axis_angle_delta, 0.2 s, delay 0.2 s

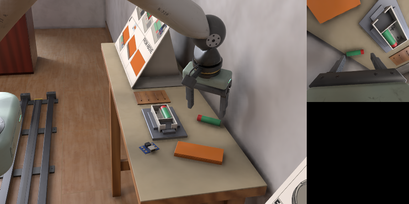R 636 -63 50, 16 19 -97, -74 67 0, 78. Camera 314 -806 490, 21 86 -47, 98 -21 4

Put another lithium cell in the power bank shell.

position: 0.9 -0.2 -0.9; rotation: 0.23 -0.27 0.93 4.7
